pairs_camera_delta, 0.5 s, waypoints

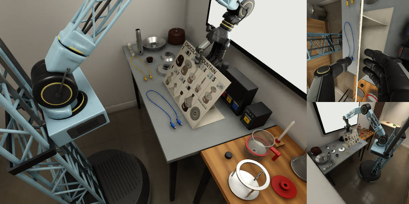R 251 -205 891, -42 73 54, 85 10 52, 34, tips 0 -30 176, 30 27 178, 0 27 178, -30 27 178. Base. Camera 1562, -6 -69 -72

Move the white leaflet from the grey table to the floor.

grip=-15 thumb thumb_x=+0 thumb_y=+7 thumb_z=+0 index index_x=+0 index_y=-9 index_z=+0 middle middle_x=+0 middle_y=-9 middle_z=+0 ring ring_x=+0 ring_y=-9 ring_z=+0 | base forward=+0 left=+0 turn_left=+0.0
